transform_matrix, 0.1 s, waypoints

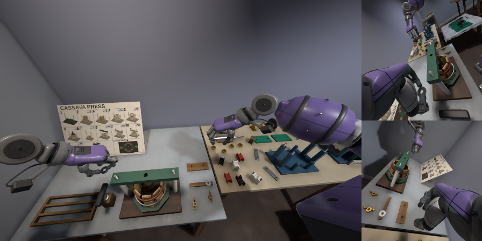R 411 -280 202, 0 1 -100, 50 87 1, 31, tips 15 23 125, 24 69 126, 6 70 125, -10 40 66. L 425 175 186, 4 -2 -100, -21 98 -3, 11, tips 17 -28 107, 18 -63 109, 6 -44 64, -10 -42 58. Base. Camera 138 -25 607, 73 -22 -65, -29 -96 0
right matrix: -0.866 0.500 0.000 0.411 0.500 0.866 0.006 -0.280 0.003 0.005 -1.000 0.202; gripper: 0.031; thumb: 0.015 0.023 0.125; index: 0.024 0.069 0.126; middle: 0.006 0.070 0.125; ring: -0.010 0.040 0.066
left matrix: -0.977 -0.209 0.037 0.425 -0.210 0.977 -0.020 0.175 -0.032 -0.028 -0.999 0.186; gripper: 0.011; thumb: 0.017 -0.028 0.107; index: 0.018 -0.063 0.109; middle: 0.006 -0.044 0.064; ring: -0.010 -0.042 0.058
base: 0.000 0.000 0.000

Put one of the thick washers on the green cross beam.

right matrix: -0.871 0.491 0.002 0.411 0.491 0.871 0.000 -0.279 -0.002 0.001 -1.000 0.203; thumb: 0.015 0.024 0.125
left matrix: -0.997 -0.076 0.027 0.406 -0.077 0.996 -0.033 0.154 -0.025 -0.035 -0.999 0.201; gripper: 0.000; thumb: 0.017 -0.032 0.105; index: 0.019 -0.060 0.107; ring: -0.010 -0.041 0.058
